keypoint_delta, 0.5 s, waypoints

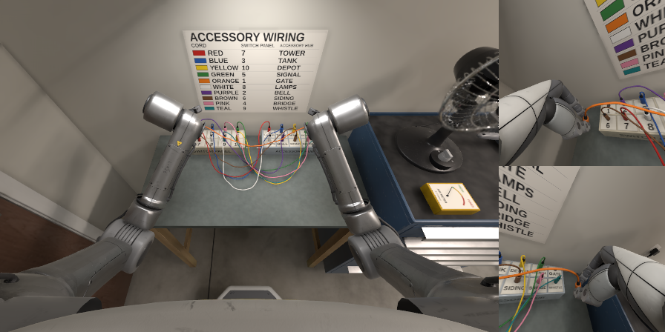R 293 532 524, 5 99 13, 53 -14 84, 0, tips 17 39 134, 19 61 136, 7 49 68, -11 46 60. L -262 533 534, -4 99 12, 52 13 -84, 0, tips 17 -39 135, 20 -61 137, 7 -48 68, -11 -47 60. Base. Head 0 54. Camera 703, 0 81 58, 100 0 0

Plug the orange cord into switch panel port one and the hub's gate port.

R535514577431485540437488536t505518494i502481492m500499501r500499500 L468516571569485539563488535t503480493i501522492m500500500r500500500 B500500500 E501500
